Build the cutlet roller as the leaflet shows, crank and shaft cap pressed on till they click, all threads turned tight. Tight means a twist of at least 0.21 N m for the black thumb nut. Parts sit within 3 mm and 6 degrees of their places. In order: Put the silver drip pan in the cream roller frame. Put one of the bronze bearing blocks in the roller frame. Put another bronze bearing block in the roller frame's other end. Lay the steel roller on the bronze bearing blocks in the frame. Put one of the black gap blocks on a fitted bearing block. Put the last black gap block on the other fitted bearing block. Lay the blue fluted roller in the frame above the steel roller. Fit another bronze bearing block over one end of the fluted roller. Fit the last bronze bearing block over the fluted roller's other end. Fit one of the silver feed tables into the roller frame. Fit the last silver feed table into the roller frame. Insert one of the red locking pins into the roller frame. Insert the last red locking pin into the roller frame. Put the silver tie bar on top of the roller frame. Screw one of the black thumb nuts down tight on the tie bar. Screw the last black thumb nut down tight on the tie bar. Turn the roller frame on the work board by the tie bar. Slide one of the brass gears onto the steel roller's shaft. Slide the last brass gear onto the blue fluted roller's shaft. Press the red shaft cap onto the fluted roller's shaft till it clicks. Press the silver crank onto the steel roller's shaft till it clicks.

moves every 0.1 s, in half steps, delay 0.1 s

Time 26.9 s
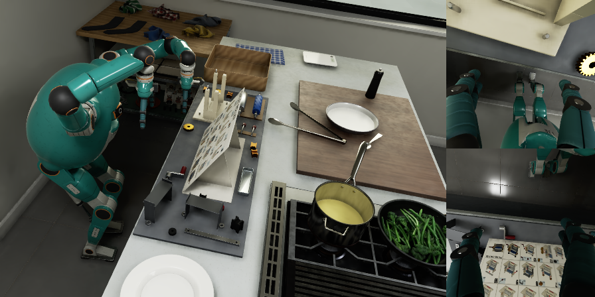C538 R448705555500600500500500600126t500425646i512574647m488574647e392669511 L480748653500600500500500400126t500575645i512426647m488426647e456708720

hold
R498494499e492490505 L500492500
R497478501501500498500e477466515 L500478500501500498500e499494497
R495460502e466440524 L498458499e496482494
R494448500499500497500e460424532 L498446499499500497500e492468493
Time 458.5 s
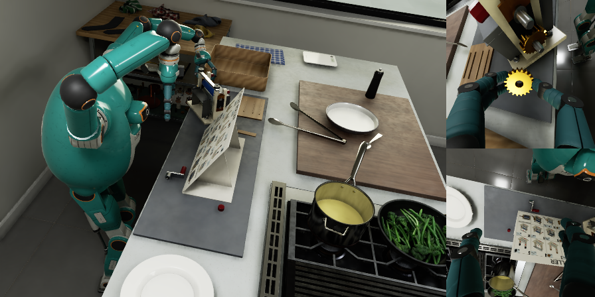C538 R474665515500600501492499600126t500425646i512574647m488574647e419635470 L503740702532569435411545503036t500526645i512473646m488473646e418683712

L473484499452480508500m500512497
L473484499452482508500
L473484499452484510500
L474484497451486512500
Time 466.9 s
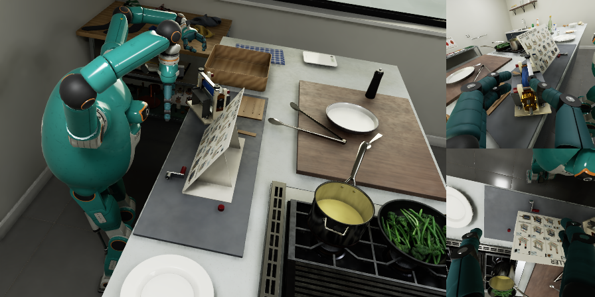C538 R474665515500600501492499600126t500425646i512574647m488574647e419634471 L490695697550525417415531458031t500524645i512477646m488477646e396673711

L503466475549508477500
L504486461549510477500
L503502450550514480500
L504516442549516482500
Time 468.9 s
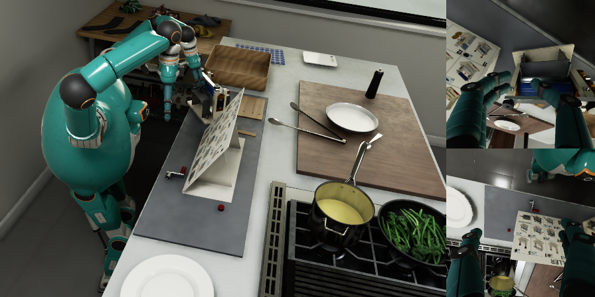C538 R474665515500600501492499600126t500425646i512574647m488574647e419634471 L495714637530595498477510597032t500525645i512477647m488476647e438675702

L500510477514512503500
L500504489506506500500
hold
hold
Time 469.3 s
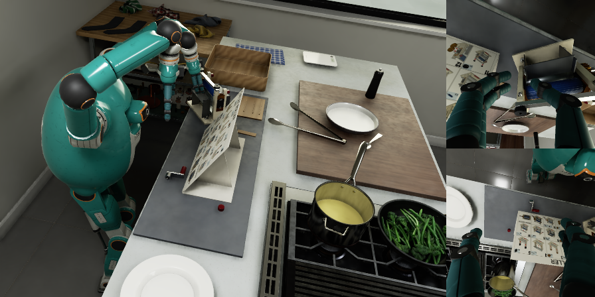C538 R474665515500600501492499600126t500425646i512574647m488574647e419634471 L495715633528596504485500599032t500525645i512477647m488476647e447675696

hold
hold
B499497501
B498493502
B497488504
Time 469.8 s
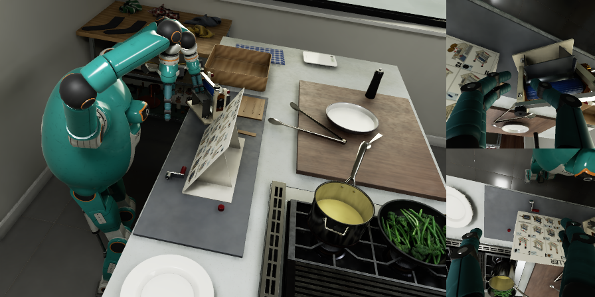C538 R474665515500600501492499600126t500425646i512574647m488574647e419634470 L495716633528596504484500599032t500525645i512477647m488476647e447675696

B495483506
L501500498 B494478507
B493474509
B492471510
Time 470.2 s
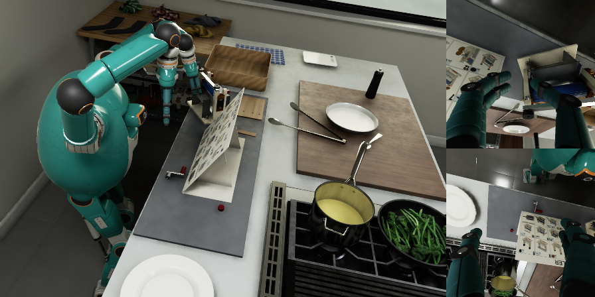C538 R473665508500600501490499600126t500425646i512574647m488574647e419634464 L492715627528596505483500598032t500525645i512477647m488476647e444675690

B491468511
B490466512
B490464512
B490463512
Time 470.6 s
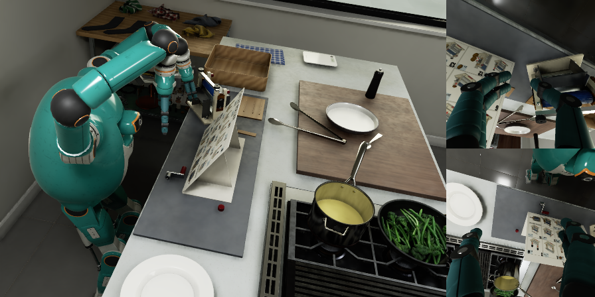C538 R473665496500600501487499599126t500425646i512574647m488574647e420634450 L488715615528596506479500598032t500525645i512477647m488476647e437675677

B490463513
B490464513
B490464512
B490466512
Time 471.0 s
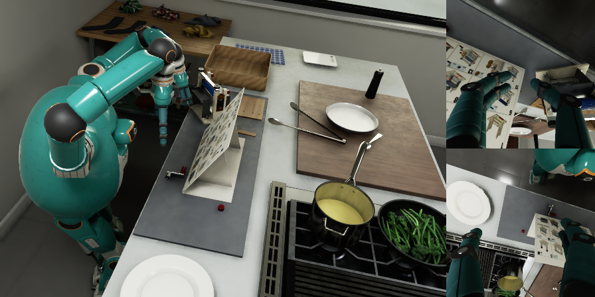C538 R473665482500600501483499599126t500425646i512574647m488574647e422634435 L483715602527596507475500597032t500525645i512477647m488476647e430675662

B491468511
B492472510
B493475508
B494479507
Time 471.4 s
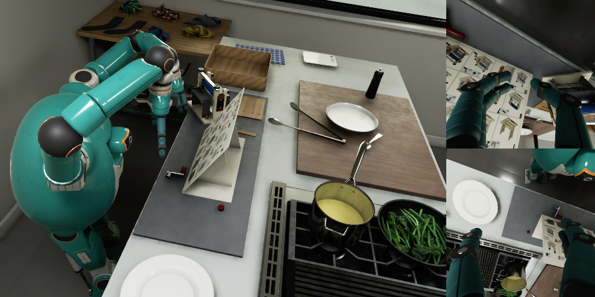C538 R473665470500600501480499598126t500425646i512574647m488574647e424634422 L480715591527596508472500596032t500525645i512477647m488476647e424675649

B495484506
B497489504
B498493502
hold
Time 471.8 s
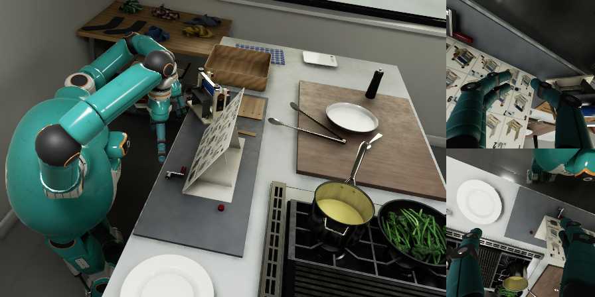C538 R473665465500600501479499598126t500425646i512574647m488574647e425634415 L478715585527596508471500596032t500525645i512477647m488476647e421675642

B498496502
B496492504
B494486505
B492480507
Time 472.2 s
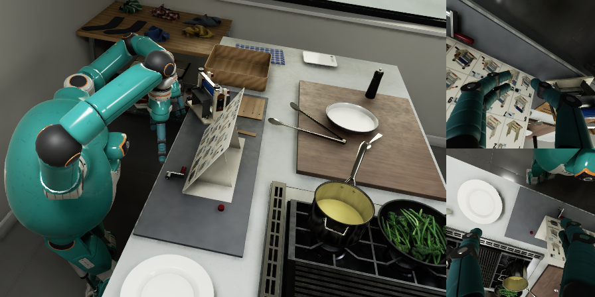C538 R473665464500600501478499597126t500425646i512574647m488574647e425634412 L477716584527596508470500595032t500525645i512477647m488476647e420675640

B489476509
B487472510
B486469511
B486467512
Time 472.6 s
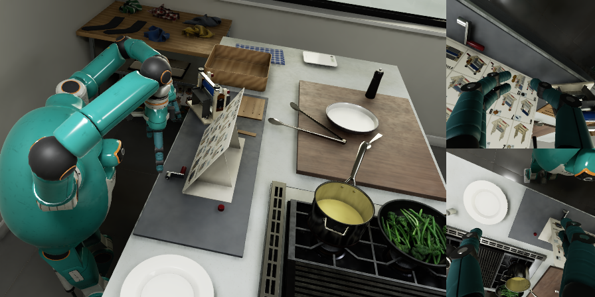C538 R472665454500600501475499597126t500425646i512574647m488574647e426634403 L473716575527596509468500595032t500525645i512477647m488476647e415675630

B485465513
B484464514
B483463514
B484463514
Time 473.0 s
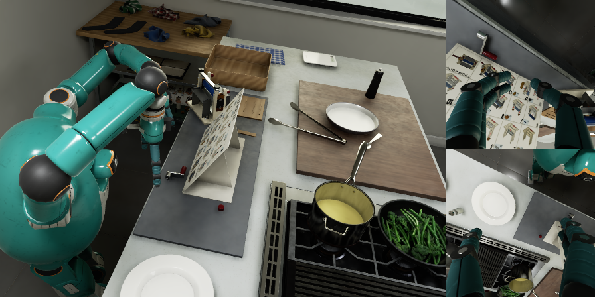C538 R471665441500600501471499596126t500425646i512574647m488574647e427634388 L467716561526596510464500593032t500525645i512477647m488476647e407675614

B484464513
B485467512
B486469511
B488472511
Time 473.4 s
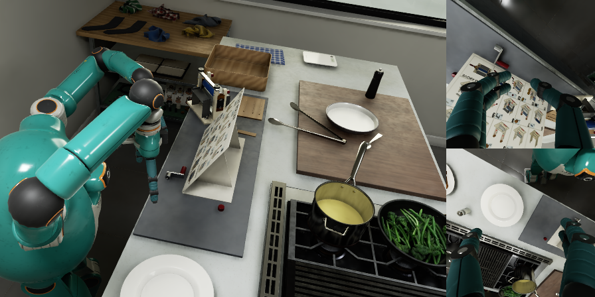C538 R471665427500600501468499595126t500425646i512574647m488574647e429634373 L462715547526596511460500592032t500525645i512477647m488476647e400675598

B489476510
B491480508
B493484505
B495489503
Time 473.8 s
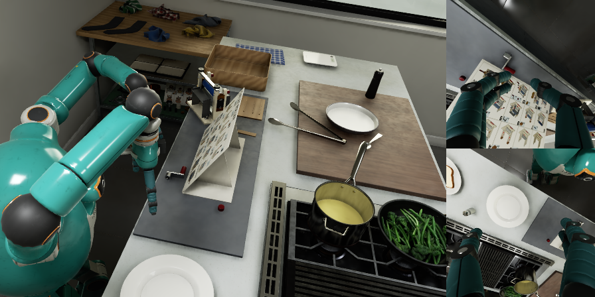C538 R471665418500600501465499594126t500425646i512574647m488574647e430634362 L459715539526596512458500591032t500525645i512477647m488476647e395675587

B498495502
hold
hold
hold
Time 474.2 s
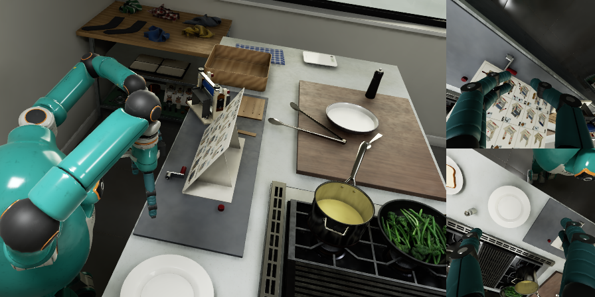C538 R471665417500600501465499594126t500425646i512574647m488574647e431634359 L459715537526596512457500590032t500525645i512477647m488476647e394675584

hold
hold
L501502492
L500504487
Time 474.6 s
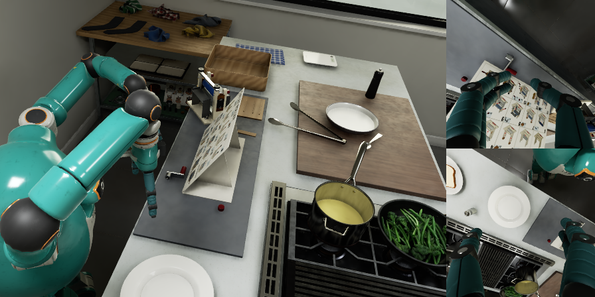C538 R471665417500600501465499594126t500425646i512574647m488574647e431634360 L459715537526596512457500590032t500525645i512477647m488476647e394675584

L500504483
L498504482
L500506477
L501506473
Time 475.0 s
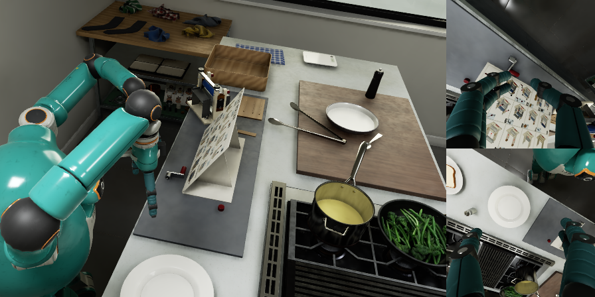C538 R471665417500600501465499594126t500425646i512574647m488574647e431634359 L458716533526596512457500590032t500525645i512477647m488476647e397675583

L501506475
L500506477e506464485
L501506479500502500500e483416477
L499502480e473392464
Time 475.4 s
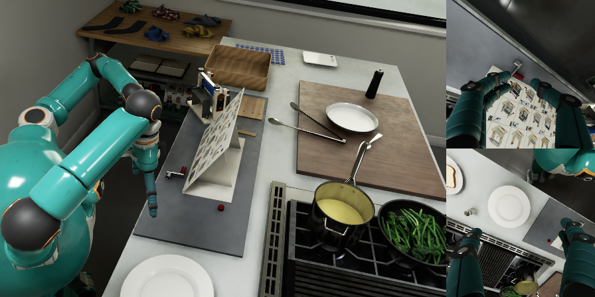C538 R471665417500600501465499594126t500425646i512574647m488574647e431634359 L459718528525596512457500590032t500525645i512477647m488476647e400672580

L499504478500500500500e477392453
L500508472e486396439
L503510469e490394424
L504510465e497404416
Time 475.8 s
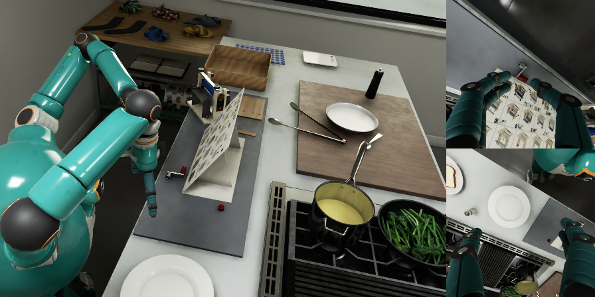C538 R471665417500600501465499594126t500425646i512574647m488574647e431634359 L459719522526596512458500591032t500525645i512477647m488476647e396649570

L505510463e507424417
L503510463e510440421
L505510463e510450421
L512518449e525456405
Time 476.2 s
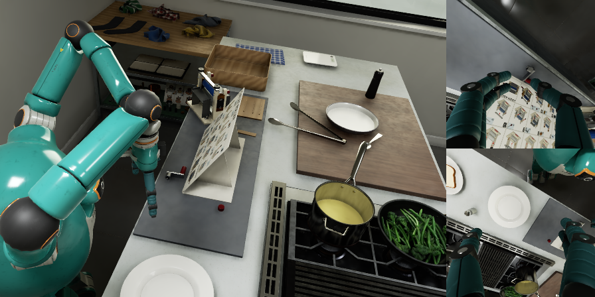C538 R471665417500600501465499594126t500425646i512574647m488574647e431634360 L460721514526596512458500591032t500525645i512477647m488476647e396631552

Re506506500 L527530420499500502500e548464371
L545536401e561482356
L563544404e575514383
L579540418e576534415
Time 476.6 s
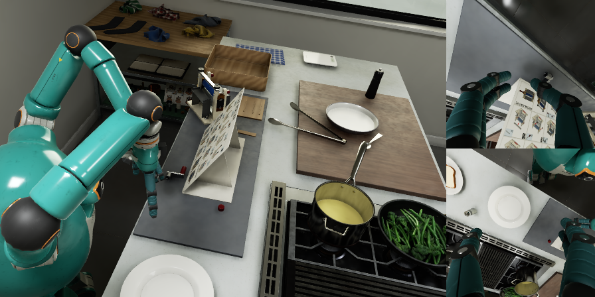C538 R471665417500600501465499594126t500425646i512574647m488574647e431634360 L468728496525596512458500591032t500525645i512477647m488476647e406624527

Re502500501 L590546440e584558446
L603544457498502499500
L613544478
L619542495
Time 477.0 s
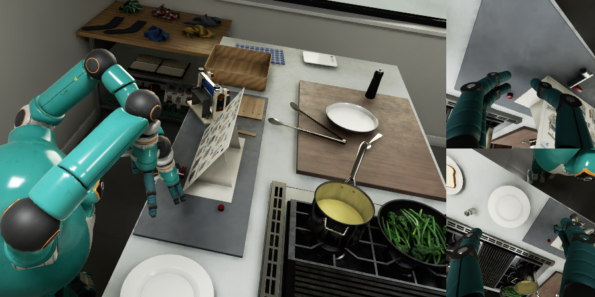C538 R471665417500600501465499594126t500425646i512574647m488574647e431634359 L488737484525596512458500591032t500525645i512477647m488476647e423635513

L620540510
L612538520
L598536523501502498500
L575532521
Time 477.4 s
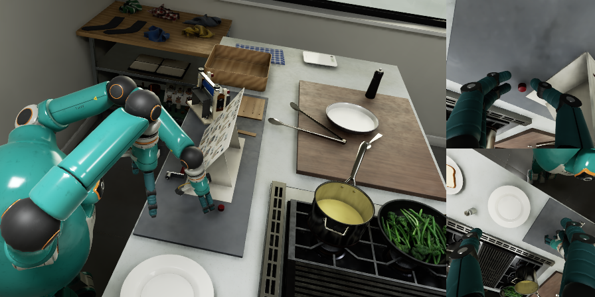C538 R471665417500600501465499594126t500425646i512574647m488574647e431634359 L513745486525596511458500591032t500525645i512477647m488476647e438655511

L547524517
L526516512
L511508506
L503504503500500500500
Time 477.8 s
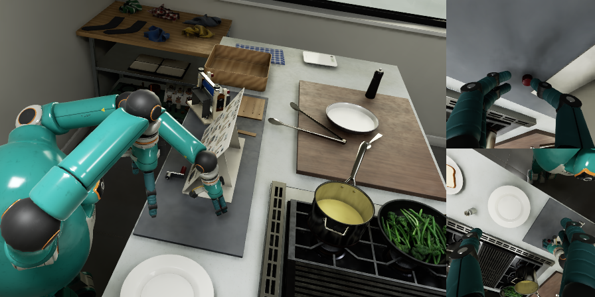C538 R471665417500600501465499594126t500425646i512574647m488574647e431634359 L522750488525596511459500591032t500525645i512477647m488476647e444668510

L501500503
hold
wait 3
L501500503
hold
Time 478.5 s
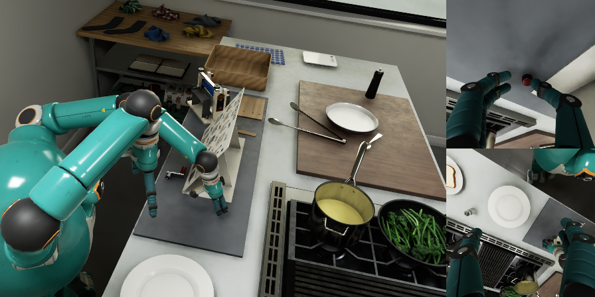C538 R471665417500600501465499594126t500425646i512574647m488574647e431634359 L522750489525596511459500591032t500525645i512477647m488476647e444669510

L499500502
hold
hold
L501500503500504500500
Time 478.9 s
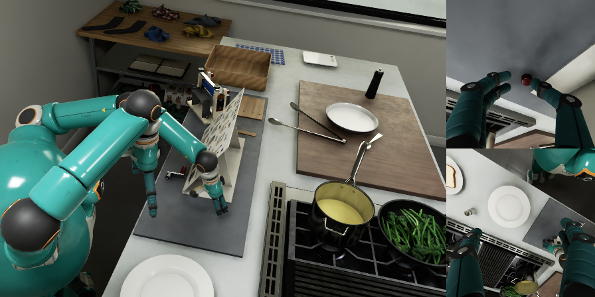C538 R471665417500600501465499594126t500425646i512574647m488574647e431634359 L522750489525596511459500591032t500525645i512477647m488476647e444669510

L502502505500510500500
L507506511500512500500
L509508516500512500500
L510514519500510500500
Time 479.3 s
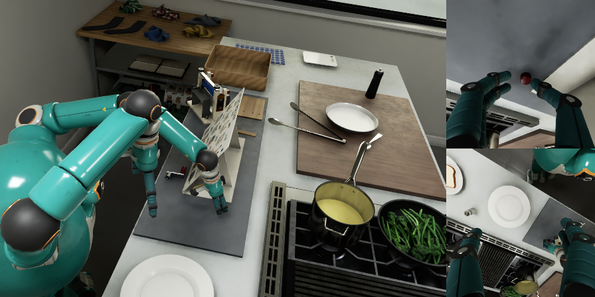C538 R471665417500600501465499594126t500425646i512574647m488574647e431634359 L523751491526596510465500594032t500525645i512477647m488476647e444669512

L509518521
L508520518
L506518513
L502514505
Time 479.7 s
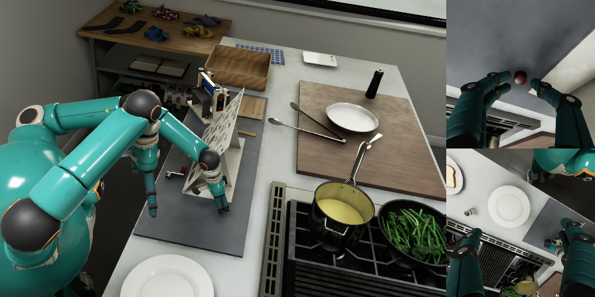C538 R471665417500600501465499594126t500425646i512574647m488574647e431634359 L525754495526596509468500595032t500525645i512477647m488476647e445673514

L500508500
hold
L500502500
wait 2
Lt500495500i500505500m500505500
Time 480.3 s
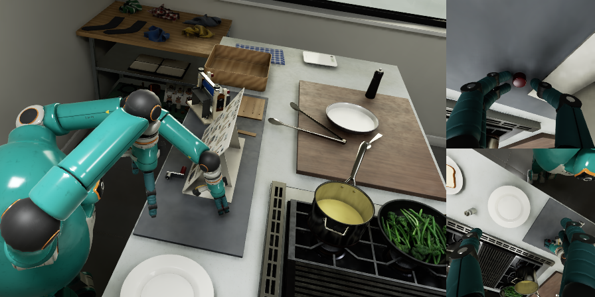C538 R471665417500600501465499594126t500425646i512574647m488574647e431634359 L526756495526596509468500595032t500525645i512476646m488476647e445674514

hold
Lt500495500m500505500
Lt500495500i500505500m500505500
Lt500495500i500505500m500505500
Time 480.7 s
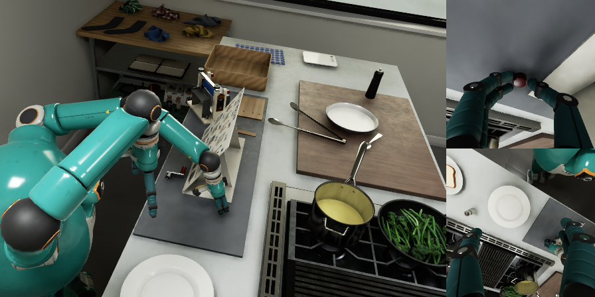C538 R471665417500600501465499594126t500425646i512574647m488574647e431634359 L526756495526596509468500595023t500520645i512480647m488481647e445674514

Li500505500
Lt500492497i500507498m500507498
Lt500483492i500513495m500513494
L498502499t500481491i500514494m500515494
L498500495t500489495i500508496m500509496
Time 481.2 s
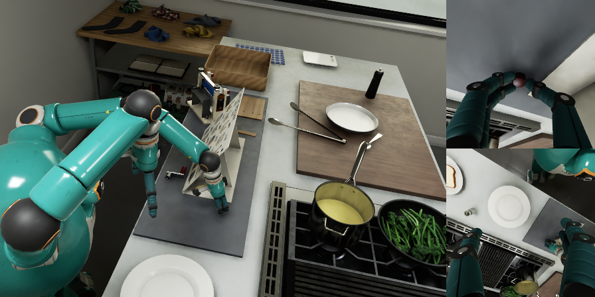C538 R471665417500600501465499594126t500425646i512574647m488574647e431634359 L526756495526596509468500595014t500515645i512484646m488485646e445674514

L495500490i500508497m500508497
L492500482
L487498476t500488495i500509497m500509497
L486498476t500487495m500510497
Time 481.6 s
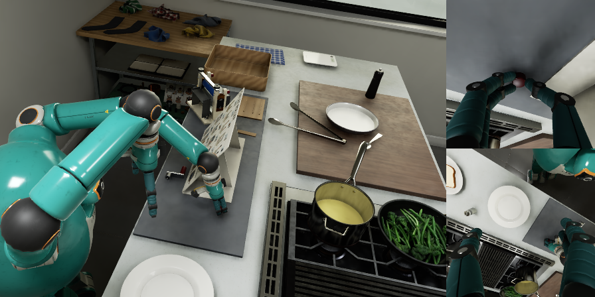C538 R471665417500600501465499594126t500425646i512574647m488574647e431634359 L524756493526596509468500595014t500515644i512484646m488485646e445673514

L489500479t500486494i500510496m500511496
L493500485
L495500490
Lt500488495i500510497m500510497
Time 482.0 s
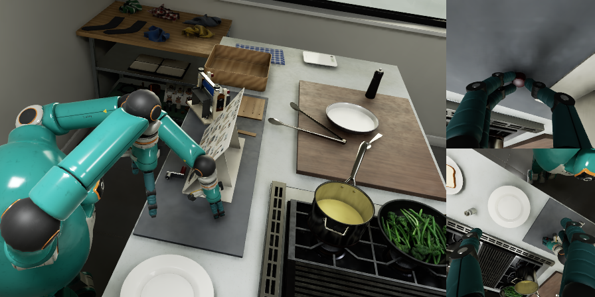C538 R471665417500600501465499594126t500425646i512574647m488574647e431634359 L522756488526596509468500595013t500515644i512484646m488485646e444671512

hold
hold
Lt500494498i500505498m500505498
Lt500499500i500500499m500500499
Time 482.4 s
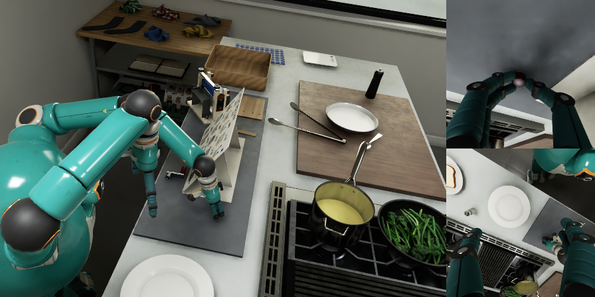C538 R471665417500600501465499594126t500425646i512574647m488574647e431634359 L522756488526596509468500595013t500515644i512484646m488486646e444671511

Lt500501500i500498500m500498500
Lt500502500i500497500m500497500
Lt500504499i500497500m500496500
Lt500507500i500494500m500493500
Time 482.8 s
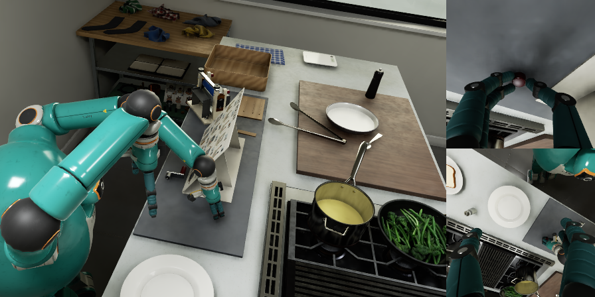C538 R471665417500600501465499594126t500425646i512574647m488574647e431634359 L522756488526596509468500595018t500517645i512481646m488483646e444671511

Lm500493500
hold
Lt500502501m500498501
hold
L500496500t500501500
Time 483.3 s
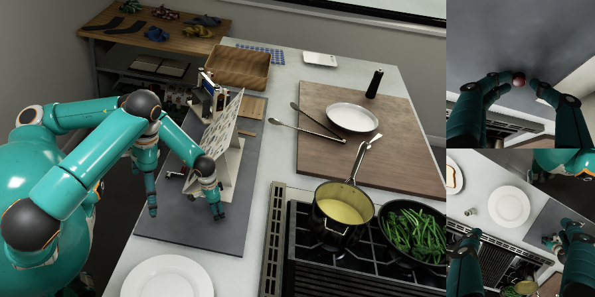C538 R471665417500600501465499594126t500425646i512574647m488574647e431634359 L522756488526596509468500595031t500524645i512476646m488476646e444671511

L500490500
L500476500
L500462500
L500458500
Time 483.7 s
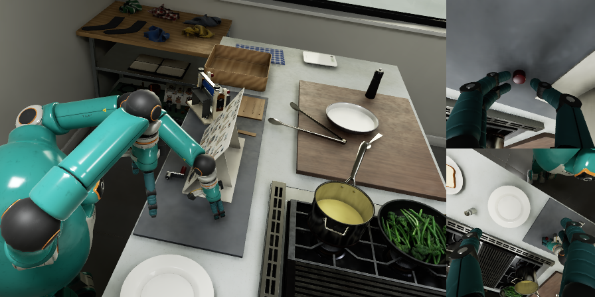C538 R471665417500600501465499594126t500425646i512574647m488574647e431634359 L522753488526596509468500595032t500525645i512476646m488476647e444669512

L500468500
L500480500
hold
L502496501
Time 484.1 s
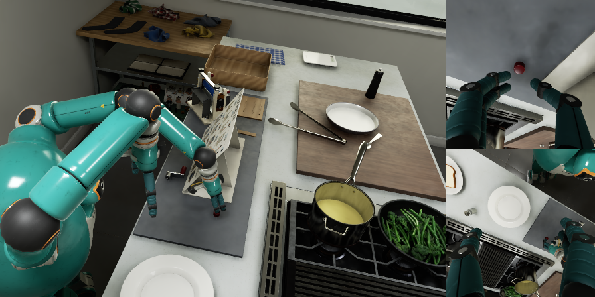C538 R471665417500600501465499594126t500425646i512574647m488574647e431634359 L522746488526596509468500595032t500525645i512476646m488476647e443666512

hold
hold
hold
L491488501
